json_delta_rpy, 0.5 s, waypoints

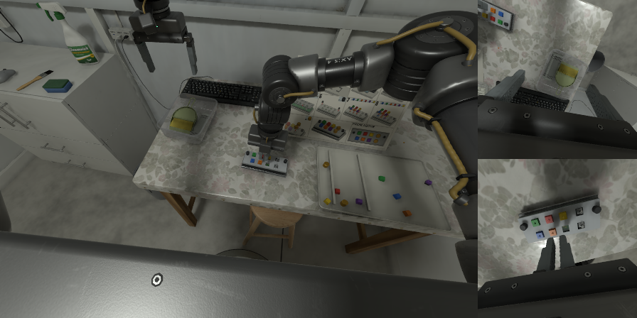R 488 -42 85, 0 0 -100, -17 -99 0, 9. L 587 235 325, 0 0 -100, 0 100 0, 110. Base. Camera 120 8 602, 56 5 -83, 10 -100 0

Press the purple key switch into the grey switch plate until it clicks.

{"right": {"position": {"x": -1.9, "y": -196.1, "z": 4.2}, "rotation": {"roll": -0.4, "pitch": 0.0, "yaw": -7.0}}, "left": {"position": {"x": 0.5, "y": -0.7, "z": -0.1}}}
